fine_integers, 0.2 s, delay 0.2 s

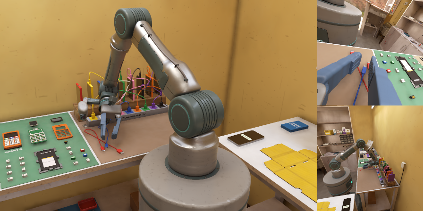R 292 286 50, -90 3 -43, -2 99 11, 24. Base. Camera -764 212 622, 91 -11 -39, -11 -99 3
29233,28603,4970,867,-20195,-939,2395,0,0,0

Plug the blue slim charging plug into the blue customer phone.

28813,28700,4200,756,-19565,-653,2395,-16,8,2
